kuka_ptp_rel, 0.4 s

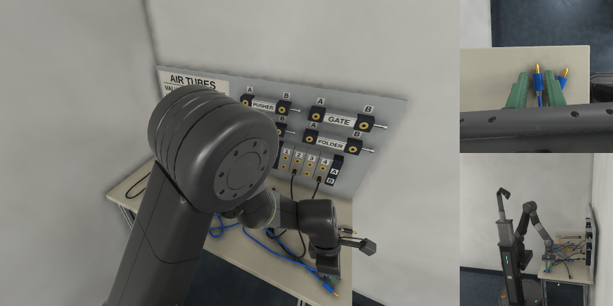R joints 115 40 97 -38 37 91, -283 -414 829, -42 -2 -91, -7 100 1, 23. Torso joints 361. Base. Head -63 37. Camera -133 -80 1417, 36 -71 -60, -89 -45 0

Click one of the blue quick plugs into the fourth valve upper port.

PTP_REL {A1 0.30, A2 1.16, A3 0.48, A4 -1.49, A5 -1.40, A6 1.55}
